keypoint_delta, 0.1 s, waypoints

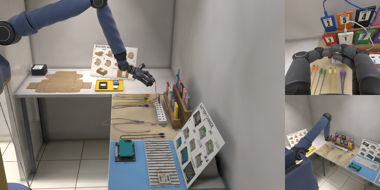R 99 812 2034, 81 52 27, 14 28 -95, 0, tips 0 -12 159, 15 3 158, -15 11 161. Base. Camera 1012, 1 42 91, 100 -3 0

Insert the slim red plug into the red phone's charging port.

R531515526521440514530431506t500507495i500500500m500491496 B500500500
